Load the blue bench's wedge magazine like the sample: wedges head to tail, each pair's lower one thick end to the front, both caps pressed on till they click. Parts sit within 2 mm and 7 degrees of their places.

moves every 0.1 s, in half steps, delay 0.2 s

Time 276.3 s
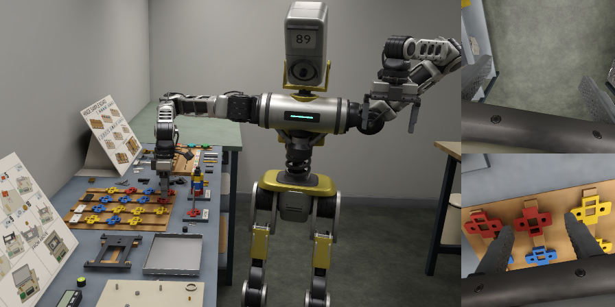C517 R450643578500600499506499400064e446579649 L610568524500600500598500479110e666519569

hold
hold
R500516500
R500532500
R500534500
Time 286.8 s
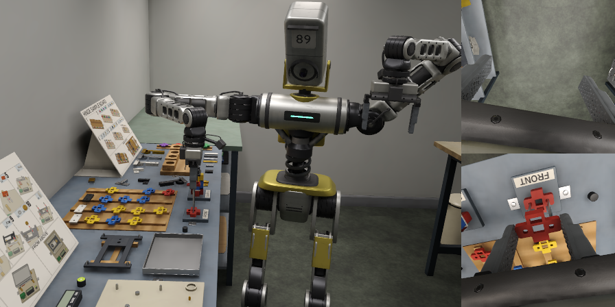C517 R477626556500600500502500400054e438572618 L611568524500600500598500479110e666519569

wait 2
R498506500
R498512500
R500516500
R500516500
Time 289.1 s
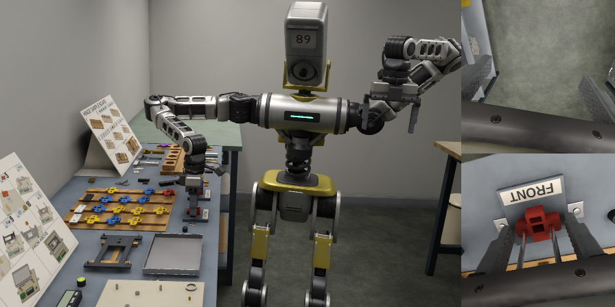C517 R477647556500600500502500400064e438576615 L611568524500600500598500479110e666519569

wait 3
R498498500
R484490502
R465480505
R446476523
R438478544500504500500
R445484553500524500500
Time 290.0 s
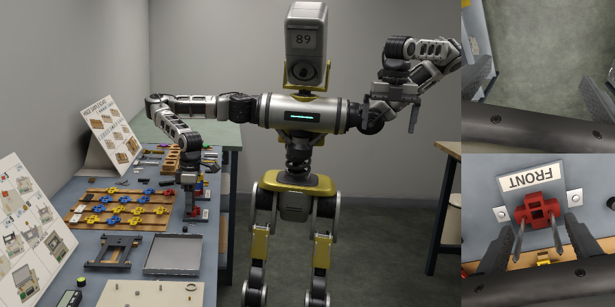C517 R472645557500600500502500400064e438575618 L611568524500600500598500479110e666519569

R461492551500548500500e517502573 Le498500500
R476498541500572500500
R484500532500588500500
R486500530502596500500
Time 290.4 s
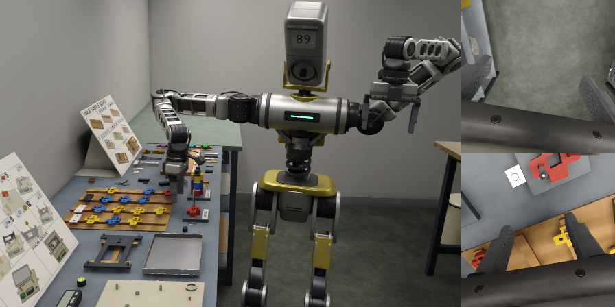C517 R462642568500600499477499403064e440574635 L611568524500600500598500479110e666519569

R486500528500598500500
R488500529500596500500e516504534
R488500529500596500500e517508537
R488500529500598500500e516504532
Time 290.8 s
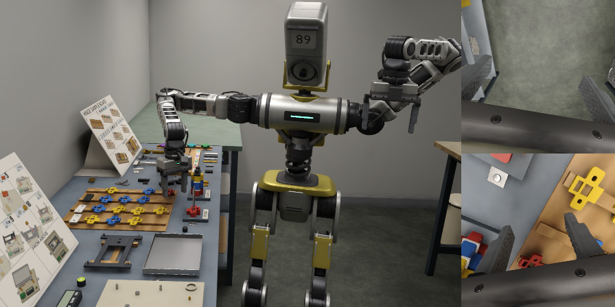C517 R458642575500600500419500441064e443574643 L611568524500600500598500479110e666519569

R488500529500598500500e518504533
R488502529500596500500
R488500529500596500500
R490500529500596500500
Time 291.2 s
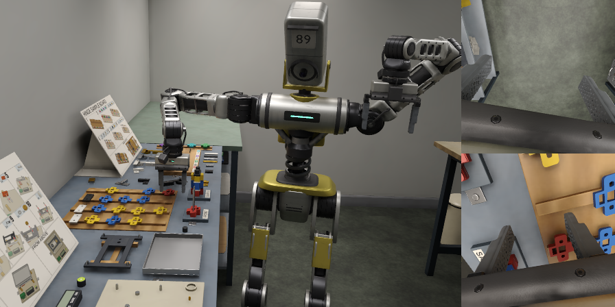C517 R456642581500600500400500509064e447575651 L611568524500600500598500479110e666519569

R490500529500598500500e520504529
R488502529500598500500e522508533
R488502529500596500500e522510529
R490504531500596500500e524510529
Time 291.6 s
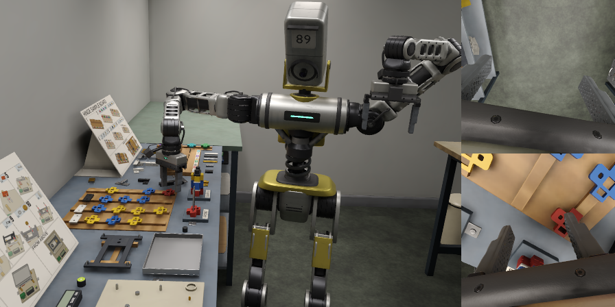C517 R454642587500600500431500573064e451575658 L611568524500600500598500479110e666519569

R488504533500592500500e526504532
R488506533500566500500e526504530
R488508531500538500500
R491506519500516500500
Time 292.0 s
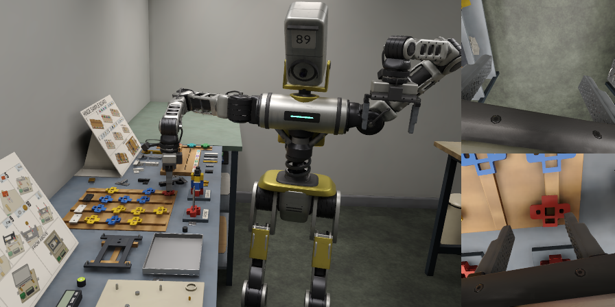C517 R451643594500600500492500600064e457577664 L611568524500600500598500479110e666519569

hold
hold
hold
R500516500500500500500
R498530502
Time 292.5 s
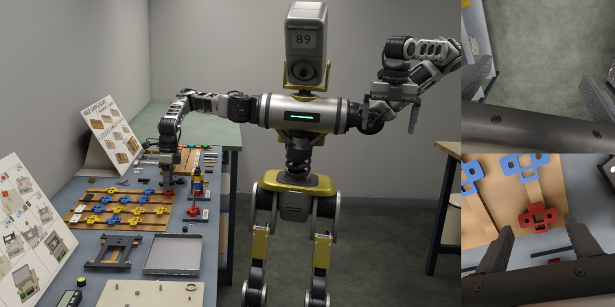C517 R450644597500600500503500600064e460577668 L611568524500600500598500479110e666519569

R498534502
R500526500
R500514500
R500504500
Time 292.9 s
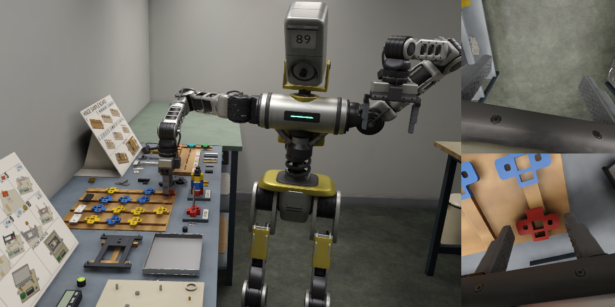C517 R450649597500600500503500600064e459577667 L610568524500600500598500479110e666519569

hold
R500500500500500500460
R500500500500500500460
R500500500500500500460
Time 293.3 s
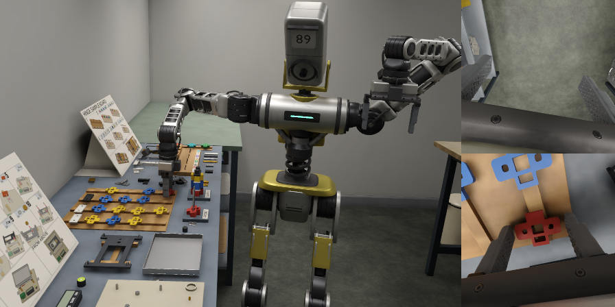C517 R450650597500600500503500600064e459577667 L611568524500600500598500479110e666519569

R500500500500500500490
R500500500500500500490
R500500500500500500490
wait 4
R502482498
R503460496500496500500e505504505
R508442489500480500500e502504502
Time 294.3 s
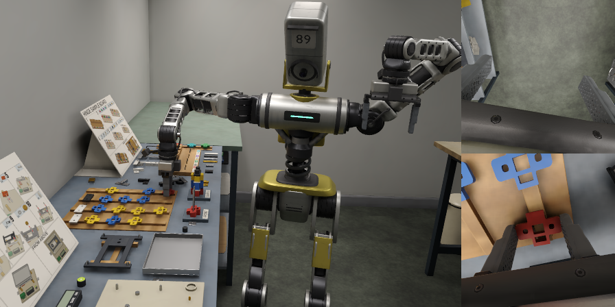C517 R450650597500600500503500600054e459577667 L611568524500600500598500479110e666519569

R513434481500458500500e493502491
R515442478502434500500e484496484
R515456478502414500500e481492479
R517466476500406498500e481494479
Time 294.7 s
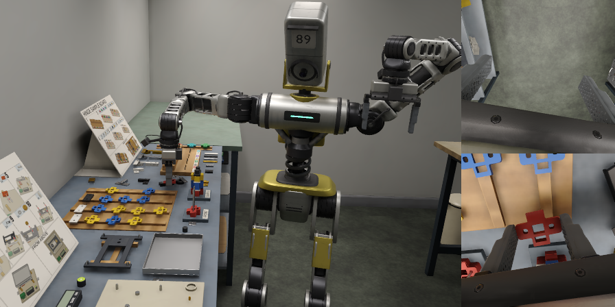C517 R452637595499600500482500598054e459577667 L611568524500600500598500479110e666519569

R520470474500404498500e479500475
R520474470500402500500e476502469
R520476468500402500500e474500466
R520478468500404500500e475500462
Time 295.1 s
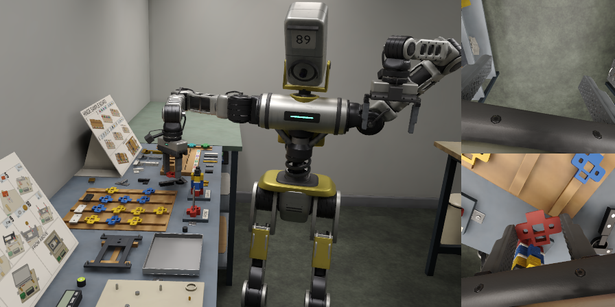C517 R455630589500600500423500564054e455576662 L611568524500600500598500479110e666519569

R521480466500404500500
R523484465500404500500
R525486465500404500500
R525488465500404500500
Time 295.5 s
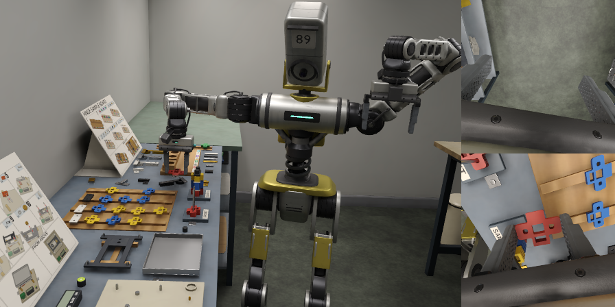C517 R460625582500600500400500497054e449576654 L611568524500600500598500479110e666519569

R523490465500404500500
R523494463500404500500
R525496463500404498500
R525498463500404498500
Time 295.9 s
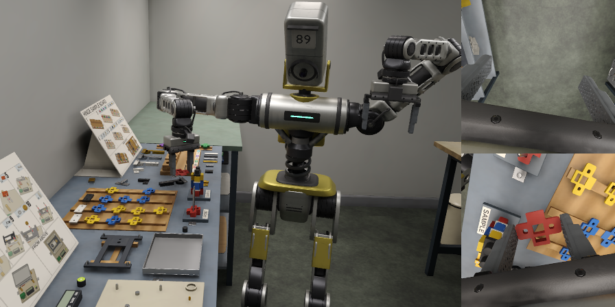C517 R465623574499600500427499432054e444574644 L611568524500600500598500479110e666519569

R528500459500408500500
R535506450500428500500
R538510442500454500500
R533516452498478500500
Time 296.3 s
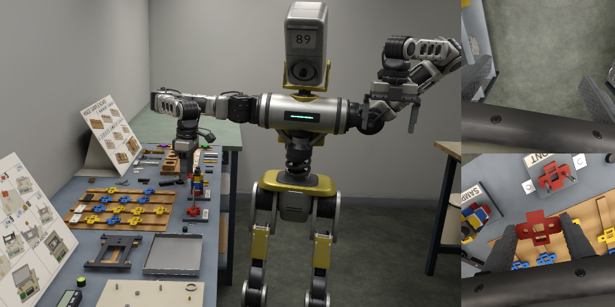C517 R471623566500600500487500401054e440573632 L610568524500600500598500479110e666519569

R523518467
R510510485
hold
R500500500
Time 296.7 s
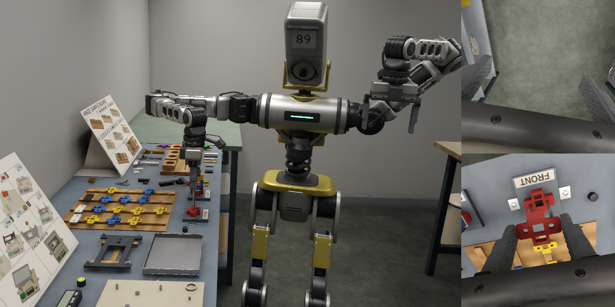C517 R477626556500600500502500400054e438573618 L611568524500600500598500479110e666519569

R500500500
R500502500
R500506500
R500512500
R500516500
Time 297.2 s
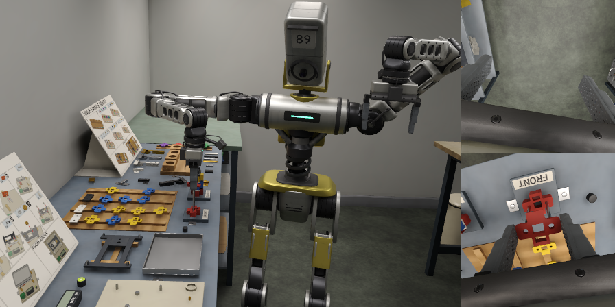C517 R477626556500600499501499400054e438573617 L611568524500600500598500479110e666519569

R500520500
R500530500
R500542500
R500554500e499502492
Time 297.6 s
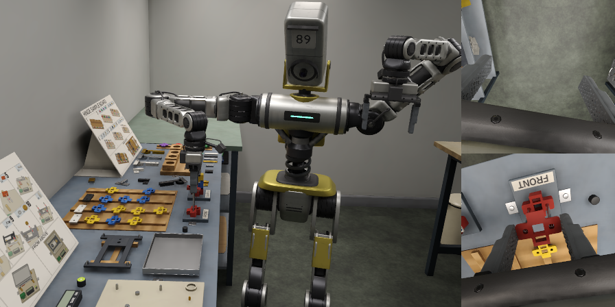C517 R477630556500600500501500400054e438574617 L611568524500600500598500479110e666519569

R500558500
R500550500500500500500
R500538502
R500520500
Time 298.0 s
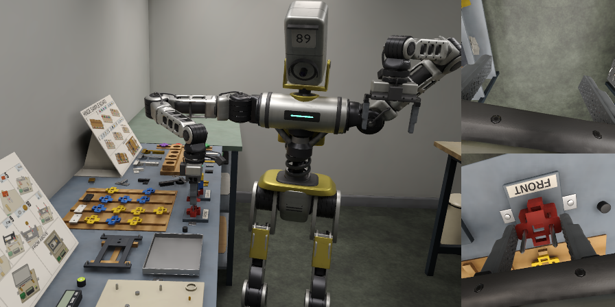C517 R477640556500600500501500400054e438575616 L611568524500600500598500479110e666518569

hold
hold
R500500500500500500510
hold
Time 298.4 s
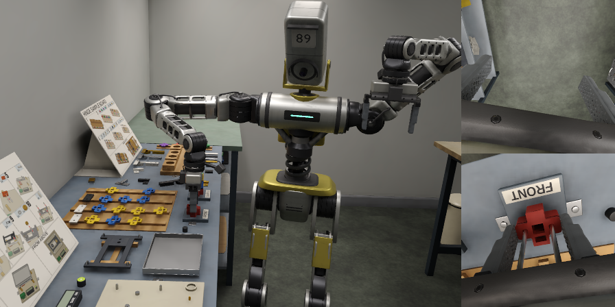C517 R477645556500600500501500400054e438576615 L611568524500600500598500479110e666518569

hold
hold
R496498499
R480492499
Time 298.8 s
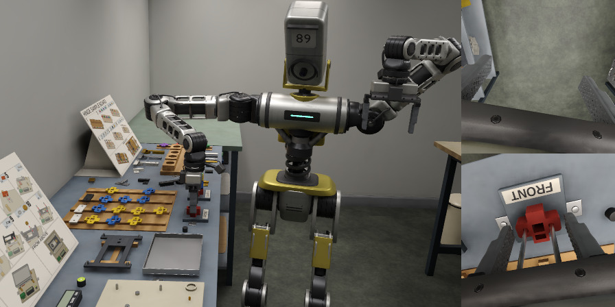C517 R477646556500600500501500400064e438576615 L611568524500600500598500479110e666518569

R458486496
R432484493
R409486486500498502500
R396490480499498504500
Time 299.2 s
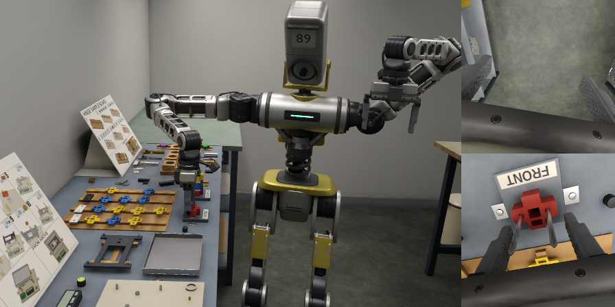C517 R471644556500600500501500400064e438575618 L611568524500600500598500479110e666518569

R392494478499498506500
R392498478501498506500
R392498476501498506500
R392500476499498506500
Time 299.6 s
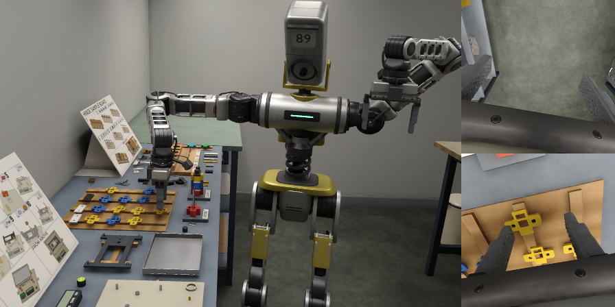C517 R448642552497600500502500400064e438574622 L611568524500600500598500479110e666518569

R392500476499498506500
R393500474499498508500
R393502472499498508500
R391502471499498506500e501498450 Le500502500
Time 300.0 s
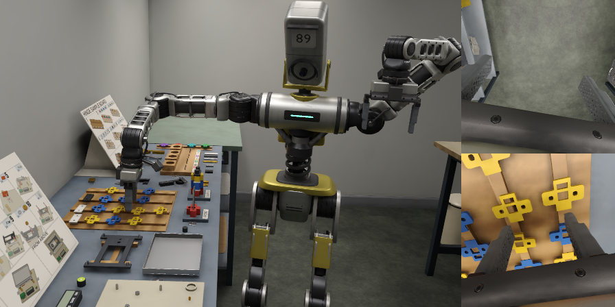C517 R425641547494600500504500400064e438575619 L611568524500600500598500479110e666518569

R393502472499498506500
R397502472499498508500
R406506476
R426506480499498504500
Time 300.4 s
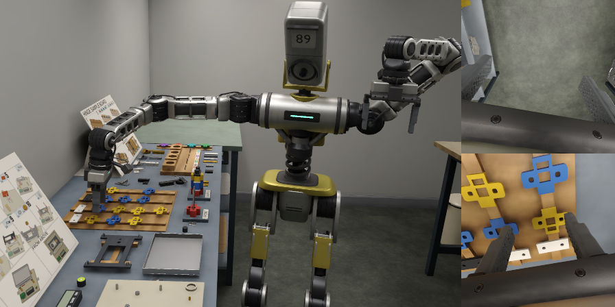C517 R402642542490599499505500400064e438575608 L611568524500600500598500479110e666519569

R451508486
R477506491
hold
hold
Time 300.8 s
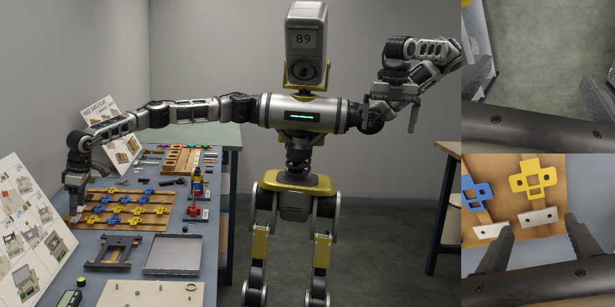C517 R388643538488599499506500400064e441578594 L610568524500600500598500479110e666518569

R500500500
R500502500
R500516500
R500530500
R498534500
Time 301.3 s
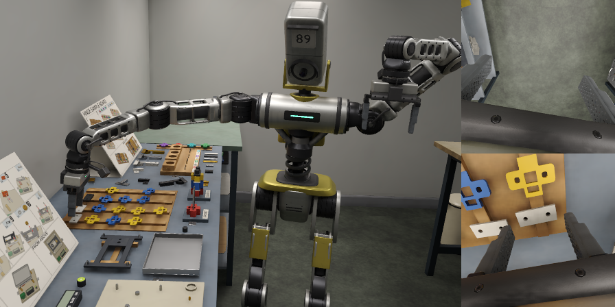C517 R388643538488599499506500400064e441578593 L611568524500600500598500479110e666518569

R498528500
R500516500
hold
hold
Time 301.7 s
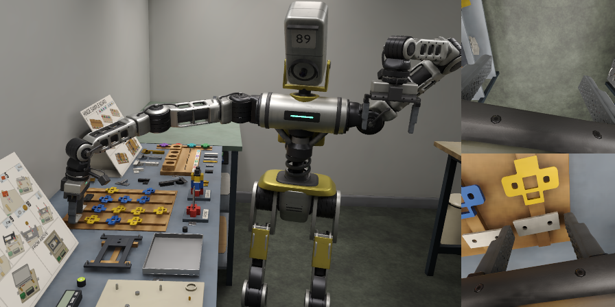C517 R387650538488599499506500400064e442581591 L610568524500600500598500479110e666518569

R500498500500500500460
R500500500500500500460
R500500500500500500460
R500500500500500500490
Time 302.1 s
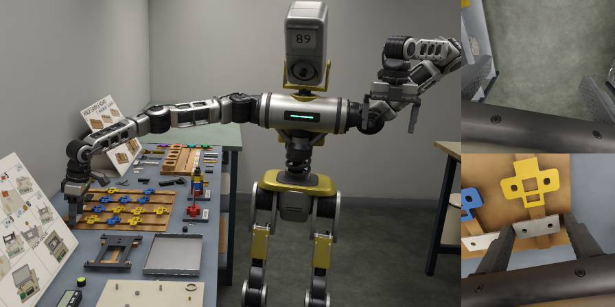C517 R388650538488599499506500400054e442581591 L611568524500600500598500479110e666518569

R500496500500500500490
R504480501500500500490
R514460504
R535442509
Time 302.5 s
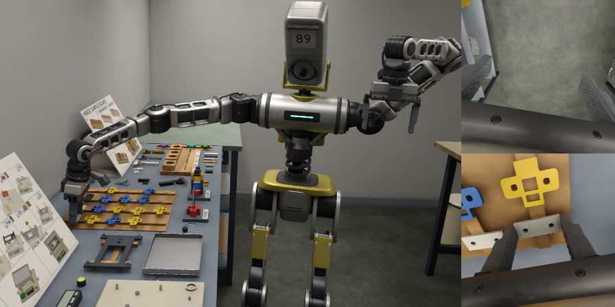C517 R388650538488599499506500400054e442581591 L610568524500600500598500479110e666518569

R557432514
R577434516500502500500
R590444518
R598456521500502498500
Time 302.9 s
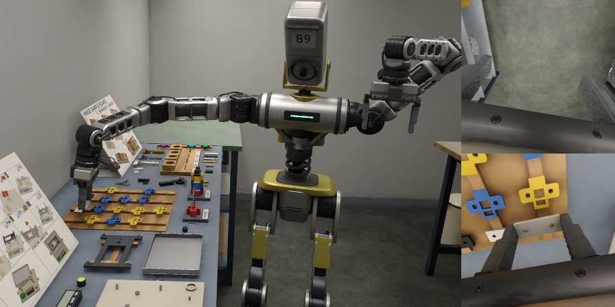C517 R397637540487599499506500400054e439575601 L611568524500600500598500479110e666518569

R602464522
R604470522500502498500
R606474522
R606480522502502498500
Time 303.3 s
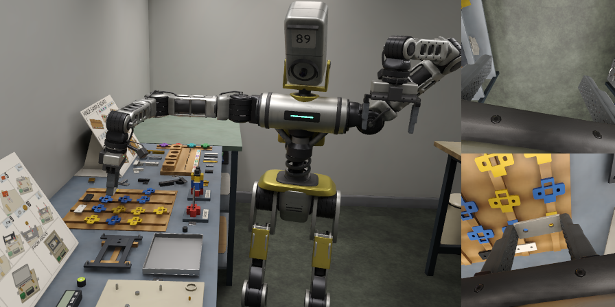C517 R418628544487599499505499400054e438573615 L611568524500600500598500479110e666518569

R606486522502502498500
R608490522500504498500
R610492523
R610496523
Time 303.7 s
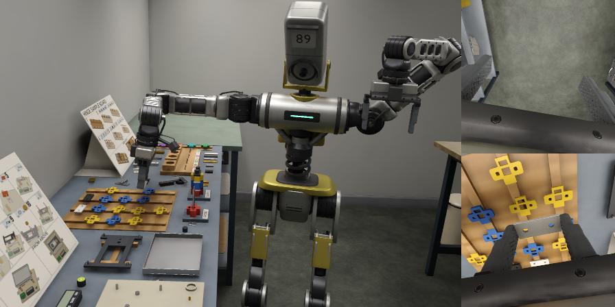C517 R440623549487599499503500400054e438573620 L611568524500600500598500479110e666518569

R608502522502502498500
R604508522
R594514521e500494466 Le500502500
R571518515
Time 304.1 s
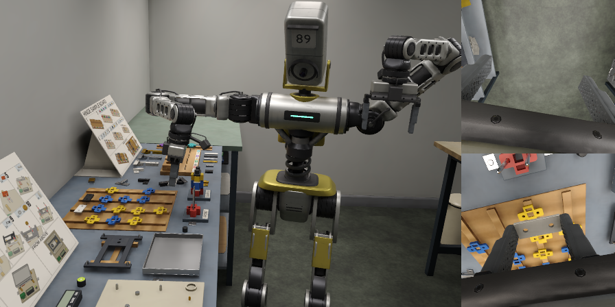C517 R463623554487599499501500400054e438573619 L611568524500600500598500479110e666518569

R545516508500500498500
R522512505
R506504501
R500500500
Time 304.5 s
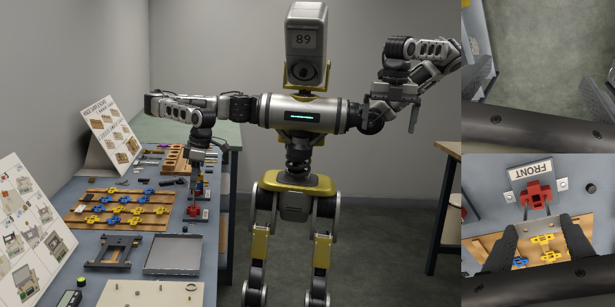C517 R477626556487599500501500400054e438572612 L611568524500600500598500479110e666519569

hold
R500500500500500502500
R500500500498500512500
R500502500499500522500
R500502498501500526500
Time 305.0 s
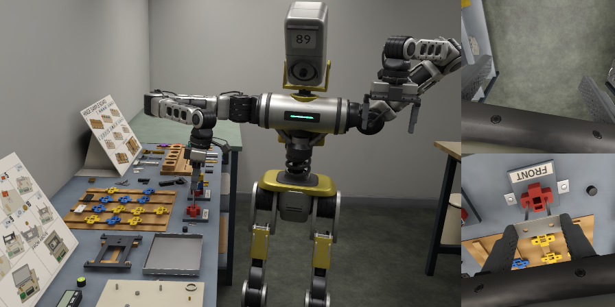C517 R477626556487599500501500400054e438572612 L611568524500600500598500479110e666519569

R500502498499500526500
R500506500500500516500
R502512502
R500516500
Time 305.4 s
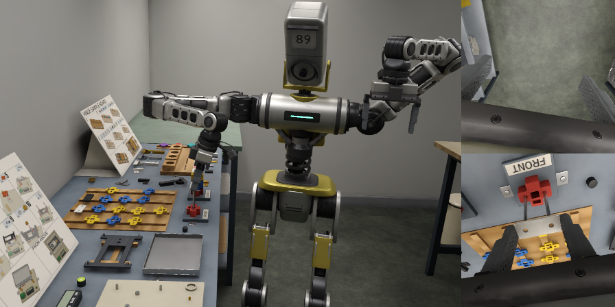C517 R477627556470595499501500400054e438572603 L611568523500600500598500479110e666519569

R500520500
R500530500
R500542500
R500552500
